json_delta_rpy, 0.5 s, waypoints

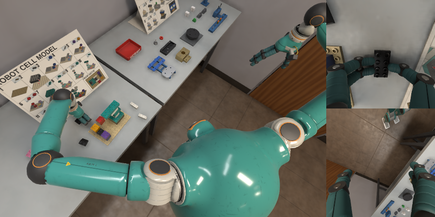R 333 -383 344, 1 0 -100, 40 92 0, 126, tips 0 -75 146, 12 74 147, -12 74 147. L 455 497 3, 1 -1 -100, 79 62 0, 25, tips 0 23 130, 12 -19 130, -12 -19 130. Base. Camera 26 295 875, 38 -24 -89, -32 -94 12

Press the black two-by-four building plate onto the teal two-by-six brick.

{"right": {"position": {"x": -0.1, "y": 0.1, "z": 0.4}}, "left": {"position": {"x": -28.7, "y": -48.5, "z": 120.1}, "rotation": {"roll": 0.3, "pitch": 0.5, "yaw": -30.4}, "grip": 0.09, "thumb": {"thumb_x": 0.0, "thumb_y": -20.0, "thumb_z": -11.9}, "index": {"index_x": 0.0, "index_y": 16.7, "index_z": -8.4}, "middle": {"middle_x": 0.0, "middle_y": 16.6, "middle_z": -8.4}}, "base": {"forward": -0.1, "left": 0.1, "turn_left": 0.0}}
